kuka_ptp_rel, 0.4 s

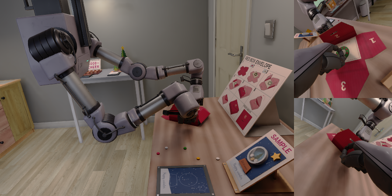R joints 17 -2 100 45 -98 -56, 496 -110 14, 0 21 -98, 30 93 20, 0, tips 33 78 95, 26 110 121, 5 40 64, -11 38 59, -27 36 55. L joints 51 -13 44 25 -103 -95, 589 67 15, 0 8 -100, 35 93 7, 0, tips 33 -78 94, 26 -110 121, 5 -40 64, -11 -37 59, -27 -36 55. Torso joints 490. Base. Camera 315 -911 456, 3 94 -33, 99 -7 -10

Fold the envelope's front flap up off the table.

R: PTP_REL {A1 -1.75, A2 2.78, A3 3.46, A4 2.96, A5 -0.76, A6 1.66}
R: GRIP(0.2)
L: PTP_REL {A1 -0.11, A2 -0.14, A3 0.33, A4 -0.07, A5 -0.18, A6 0.16}
